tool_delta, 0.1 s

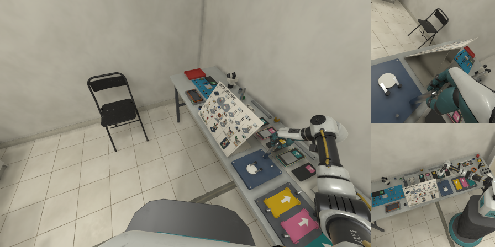R 479 616 378, 0 100 -1, -72 1 69, 13, tips 15 34 124, 24 61 126, 6 63 125, -10 40 65, -21 39 59. Base. Camera 783, 0 76 65, 100 0 0

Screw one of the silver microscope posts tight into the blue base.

R501501500499500549487t502514495i498490496m500492497r500500497l501500497 B500500500
